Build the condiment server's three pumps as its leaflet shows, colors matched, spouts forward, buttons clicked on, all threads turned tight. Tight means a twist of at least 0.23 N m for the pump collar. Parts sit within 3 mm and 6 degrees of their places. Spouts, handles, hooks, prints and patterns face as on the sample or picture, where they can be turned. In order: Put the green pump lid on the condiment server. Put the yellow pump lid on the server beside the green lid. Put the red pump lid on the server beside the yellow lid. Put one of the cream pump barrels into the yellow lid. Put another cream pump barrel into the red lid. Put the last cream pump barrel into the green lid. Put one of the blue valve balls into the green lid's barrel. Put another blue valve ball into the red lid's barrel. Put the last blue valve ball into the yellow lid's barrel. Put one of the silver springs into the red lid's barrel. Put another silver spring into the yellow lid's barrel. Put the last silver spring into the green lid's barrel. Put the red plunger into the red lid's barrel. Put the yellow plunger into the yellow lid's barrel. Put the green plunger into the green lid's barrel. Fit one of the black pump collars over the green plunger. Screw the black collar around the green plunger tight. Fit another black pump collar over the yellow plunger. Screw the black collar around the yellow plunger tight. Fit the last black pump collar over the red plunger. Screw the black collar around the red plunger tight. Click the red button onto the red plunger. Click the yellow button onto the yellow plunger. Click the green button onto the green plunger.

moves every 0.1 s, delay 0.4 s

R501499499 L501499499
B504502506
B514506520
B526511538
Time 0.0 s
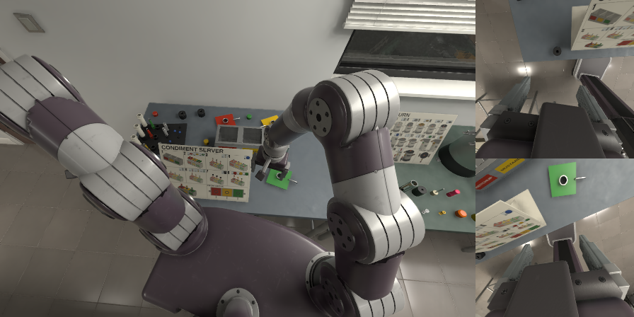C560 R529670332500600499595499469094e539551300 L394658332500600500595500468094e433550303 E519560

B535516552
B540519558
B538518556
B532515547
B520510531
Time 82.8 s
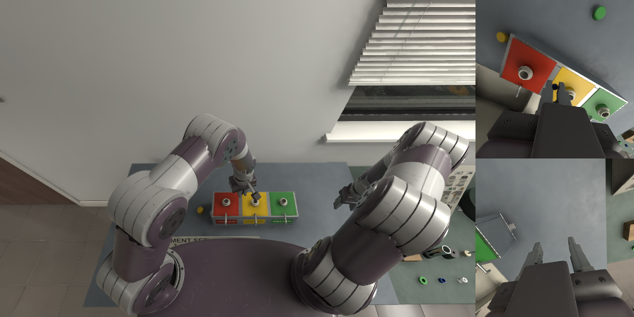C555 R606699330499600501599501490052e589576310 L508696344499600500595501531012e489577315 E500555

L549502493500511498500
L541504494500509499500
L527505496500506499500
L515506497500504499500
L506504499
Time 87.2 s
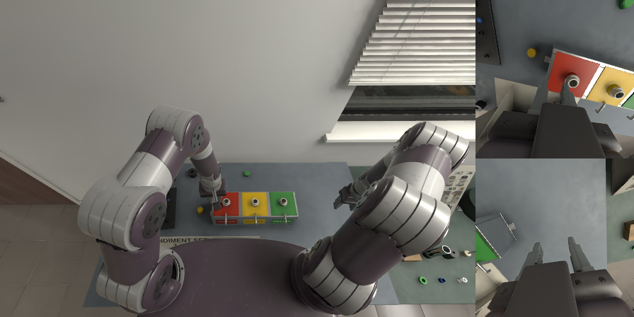C555 R607699330499600501599501490052e589576310 L475696337501600500600499510027e469572318 E500555

L442503499500498501500
L441502499500498501500
L442503499500498501500
L443508499501498501500
L446516499500498501500
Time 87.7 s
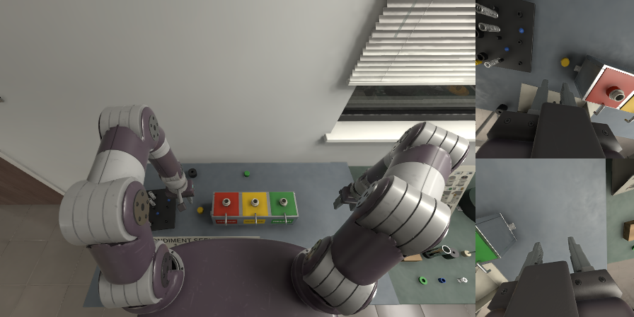C555 R607699330499600501599501490052e590576310 L445698336501600500599499513027e446573319 E500555

L456529499
L468540499500499501500
L482545499
L492543500
L498531500
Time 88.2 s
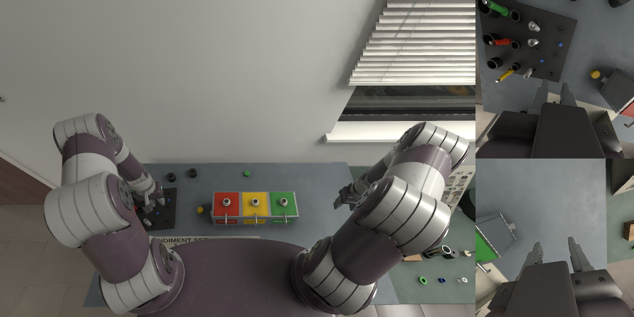C555 R607699330499600501599501490052e590576310 L416702336501600500599499517027e425578317 E500555

L500520499
L500509499
hold
hold
hold
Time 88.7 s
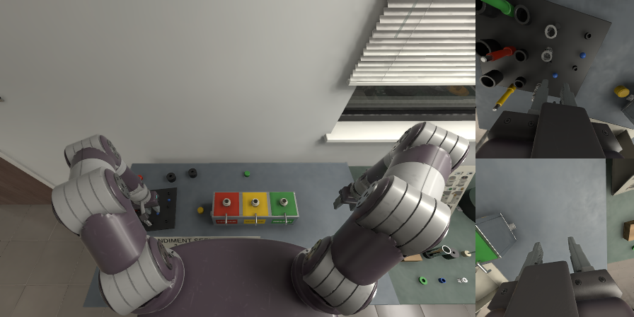C555 R607699330499600501599501490052e590576309 L407723336501600499598499518027e416598320 E500555

hold
hold
L501500500
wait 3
L500503499
L500507499
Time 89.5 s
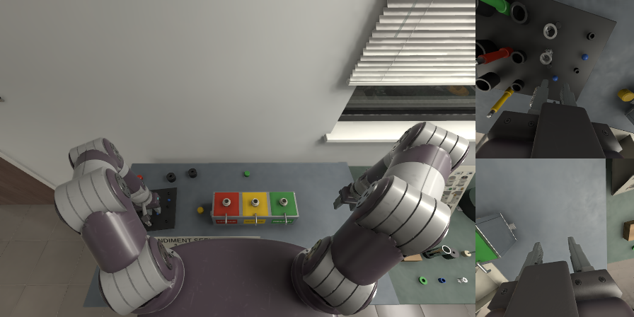C555 R607699330499600501599501490052e590576310 L407725336500600500598500518027e416601320 E500555

L500514499
L500518500
L500516499
L500510499
L500504499
hold
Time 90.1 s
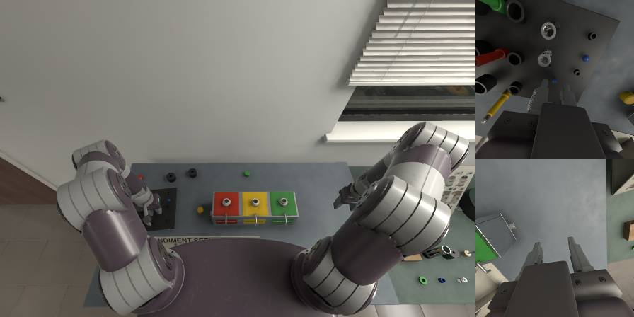C555 R607699330499600501599501490052e590576310 L407729336500600500598500518027e416604321 E500555

hold
L500499499500500500483
hold
hold
hold
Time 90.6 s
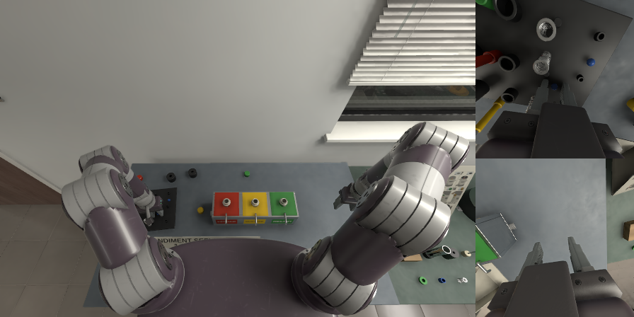C555 R607699330499600501599501490052e590576310 L407734336500600500598500518027e416609321 E500555

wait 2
L500494499
L501488499
L507482500
L515478500500501500500
L527475500500502500500
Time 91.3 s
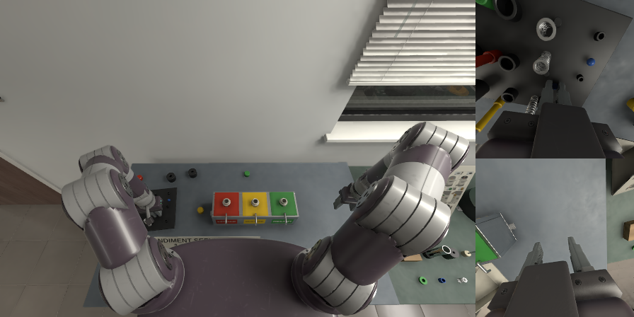C555 R607699330499600501599501490052e590576310 L407734336500600500598500518012e416609321 E500555

L539475500500502500500
L545476500500503500500
L548478500500503500500
L548479500500503500500
L548479500500503499500
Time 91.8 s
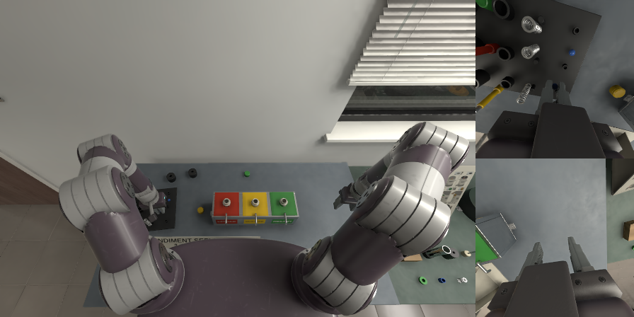C555 R607699330499600501599501490052e590576310 L416723336500600500599500516012e421599322 E500555

L548479500500503499500
L547479500500503500500e540480495
L547478501500503500500e540482490
L548478501500503500500
L548479500499503499500
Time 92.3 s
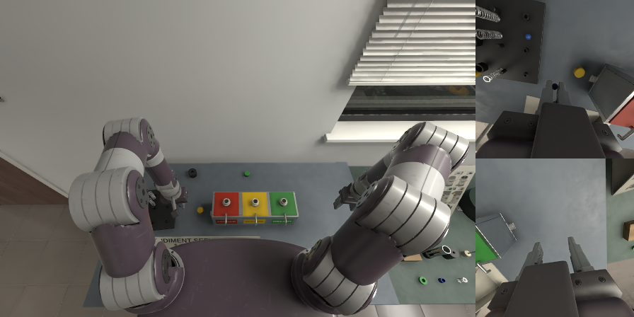C555 R607699330499600501599501490052e590576310 L441711337500600501599500511012e441586325 E500555

L548479501499503499500
L549481501500503499500
L547484501500503499500
L541492500500503499500
L532501500
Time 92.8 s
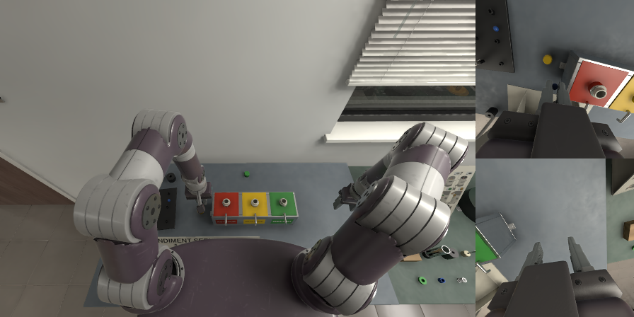C555 R607699330499600501599501490052e590577310 L467701338499600500600501506012e462577321 E500555

L519508500500501499500
L508510500
L502507499
hold
hold
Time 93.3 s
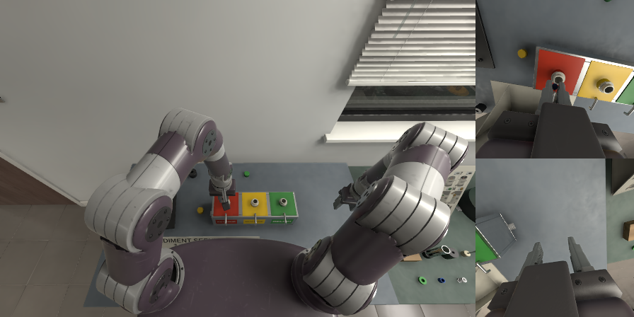C555 R606699330499600501599501490052e589577310 L488697338499600501600501501012e477573316 E500555

hold
hold
hold
L498499500
hold
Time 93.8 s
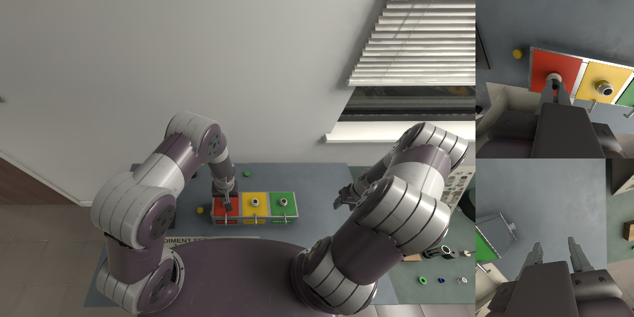C555 R607699330499600501599501490052e589577310 L489699338500600500600500501012e479576317 E500555

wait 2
L499502499
L499504499
L498504499
L498503500500500500510
hold
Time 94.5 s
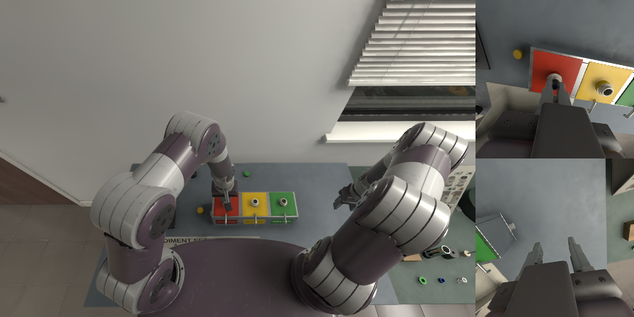C555 R607699330499600501599501490052e589577310 L489699338500600500600500501012e479576317 E500555

hold
hold
hold
hold
L499494499
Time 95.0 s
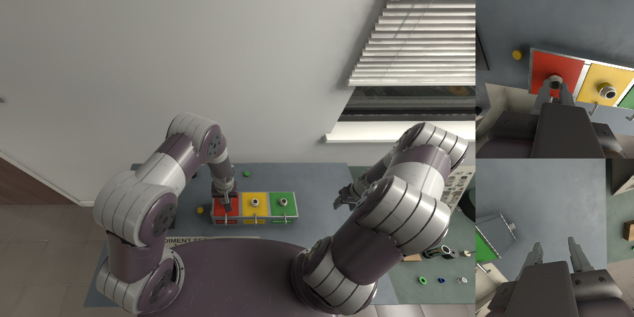C555 R607699330499600501599501490052e589577310 L489701338500600500600500501022e479578318 E500555

L498488499
L492486500
L483488502500500500505
L470495506
L458504508
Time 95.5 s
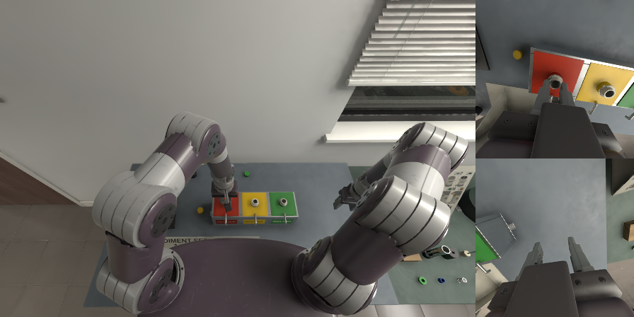C555 R607699330499600501599501490052e589577310 L489699338500600500600500501022e479577317 E500555

L450510509
L448513510500500500500
L447514509
L448513509
L447513510
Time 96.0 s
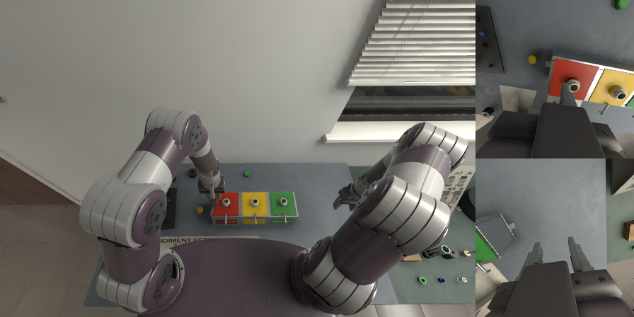C555 R606699330499600501599501490052e589577310 L474697342500600500600500501027e470574319 E500555

L447514510
L447515510
L447515510
L449519510
L454525509
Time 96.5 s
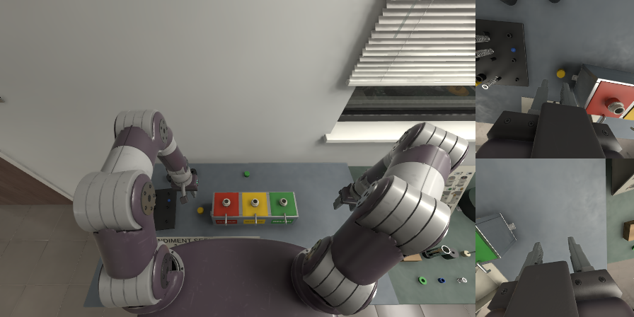C555 R607699330499600501599501490052e590577310 L447705347501600500600499501027e450580325 E500555

L465531506
L476533504
L488526502
L496517500
L499508499
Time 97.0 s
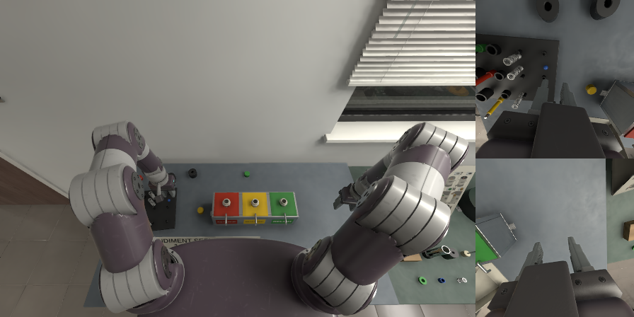C555 R607699330499600501599501490052e590577310 L422716352501600500600499501027e431592327 E500555

L500502499
hold
hold
L500503499
L500508499
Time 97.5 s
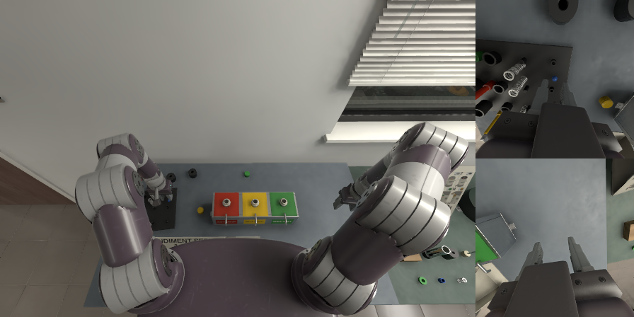C555 R607699330499600501599501490052e590577310 L417726353500600500600500501027e427604328 E500555

L499514499
L499518500
L500516500
L500510499
L500504498
hold
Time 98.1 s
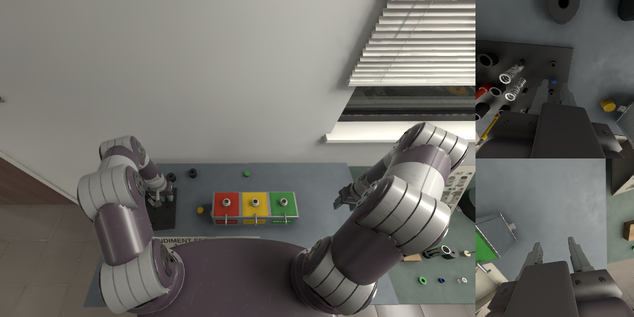C555 R607699330499600501599501490052e590577310 L417730353500600500600500501027e426607328 E500555

hold
L500499499500500500483
hold
hold
hold
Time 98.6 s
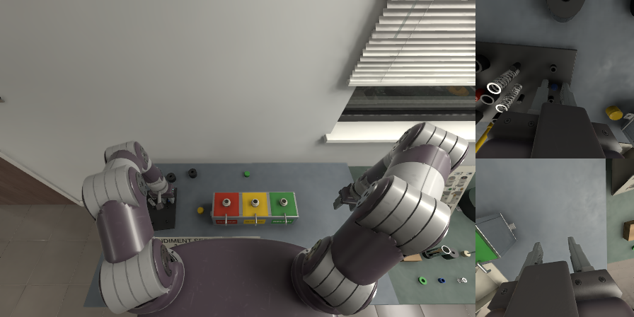C555 R607699330499600501599501490052e590577310 L417735353500600500600500501027e426612328 E500555

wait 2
L500494500
L500486499
L500472499
L500461499
L505452499
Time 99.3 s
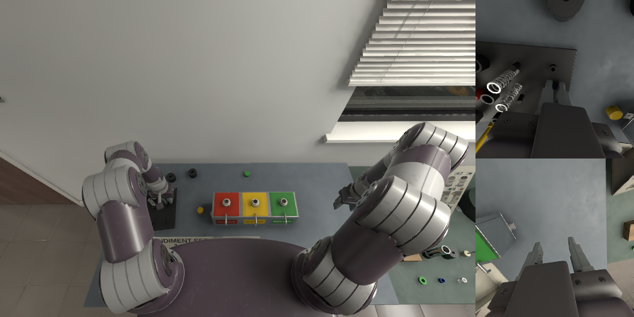C555 R607699330499600501599501490052e590577310 L417735353500600500600500501012e426612328 E500555

L512449497
L525455495
L537464494
L547475492
L552485491
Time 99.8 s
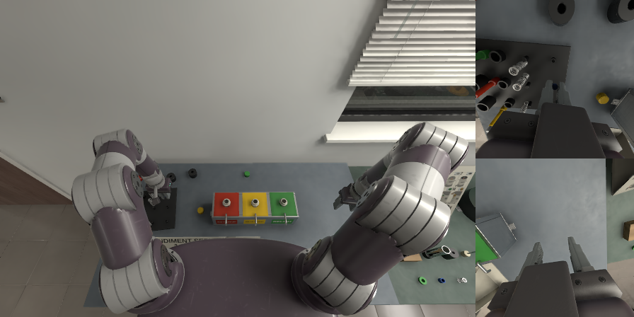C555 R607699330499600501599501490052e590577310 L418719353500600501600500501012e428597327 E500555

L555491491
L555492491
L555492490
L555492490
L555493491
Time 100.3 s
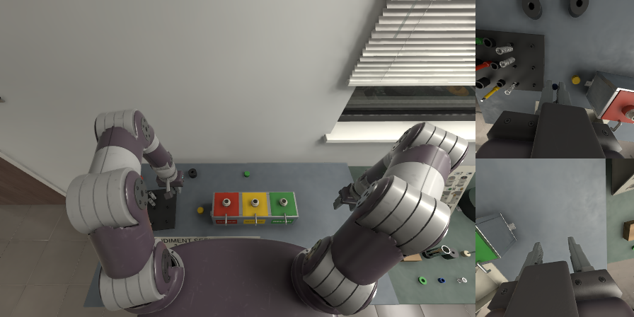C555 R607699330499600501599501490052e590577310 L438702350499600501600501501012e442580324 E500555

L555493491
L555492491
L555492491
L554492491
L554493491
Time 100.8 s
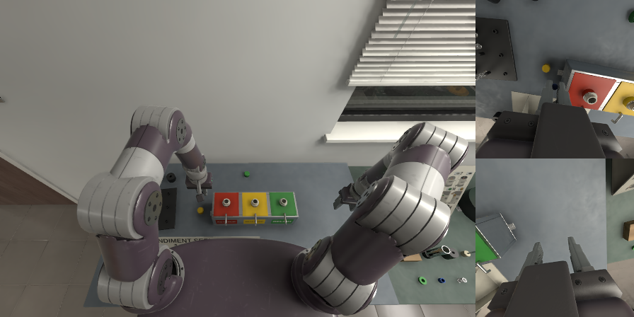C555 R607699330499600501599501490052e590577310 L467698346499600500600501501012e463575322 E500555

L555494490
L554496491
L548503492
L540510494
L524514496
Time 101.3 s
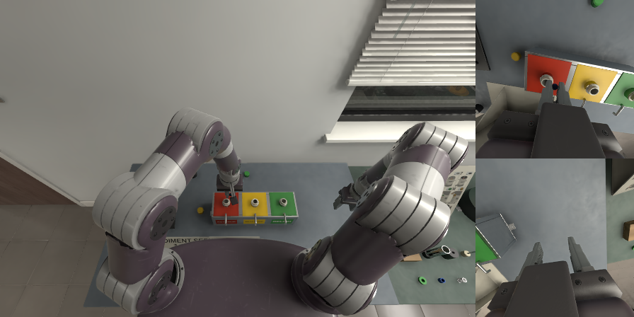C555 R607699330499600501599501490052e589577310 L496694342499600500600501501012e482574316 E500555

L510513498
L502507498
hold
hold
hold
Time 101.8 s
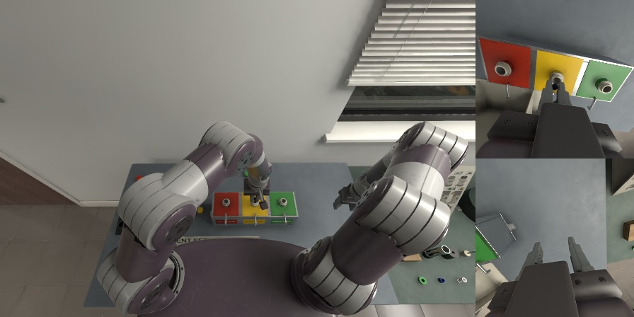C555 R606699330499600501599501490052e589577310 L519697338499600500600501501012e495579312 E500555

L499502500
L499504500
L499504500
L498503499500500500510
hold
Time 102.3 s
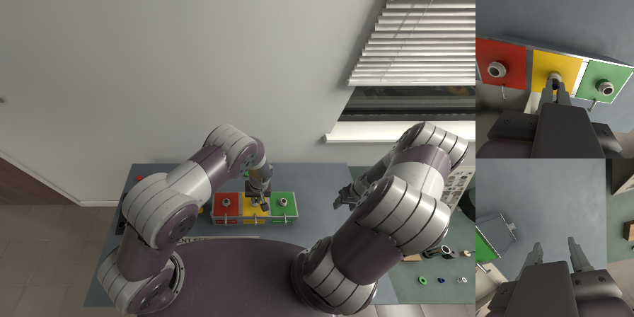C555 R606699330499600501599501490052e589577310 L520699338500600500600500501012e496581312 E500555

hold
hold
hold
hold
hold
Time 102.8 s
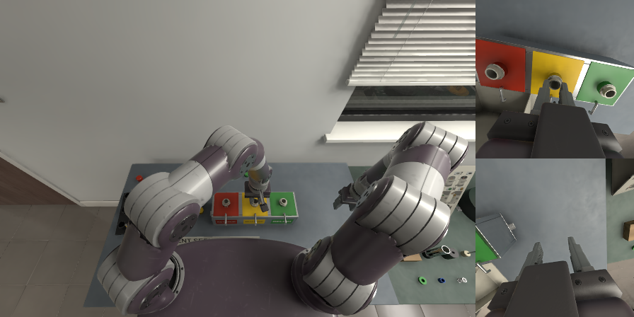C555 R606699330499600501599501490052e589577310 L519701338500600500600500501022e497583313 E500555

L499494499
L498487499
L494479498
L487475498500500500509
L473479496
